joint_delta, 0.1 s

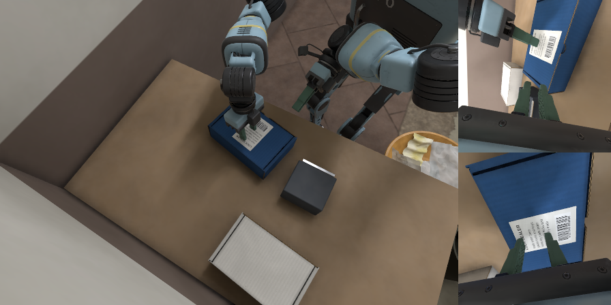R joints 93 4 -64 52 67 -90 -57, 615 -25 103, -2 17 -99, -99 -16 -1, 36. L joints 121 2 -122 120 -143 99 46, 468 23 152, 84 13 -53, -52 -9 -85, 15. Torso joints 438. Base. Camera 865 256 818, -21 -34 -92, -79 61 -5

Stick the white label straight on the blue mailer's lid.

R463556500642498476573500 L522532488564503515524500 B500500500
